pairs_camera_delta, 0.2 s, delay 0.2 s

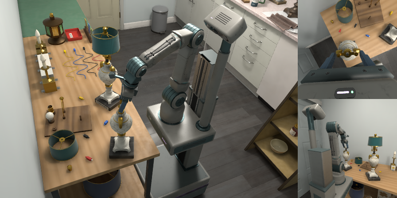R -131 22 1235, -36 70 61, -4 -67 74, 78. Base. Camera 1204, 5 -74 -67

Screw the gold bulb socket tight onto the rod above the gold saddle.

position x=+3 y=-33 z=-13 rotation rx=-0.1 ry=+0.2 rz=+0.4 | base forward=+0 left=+0 turn_left=+0.0
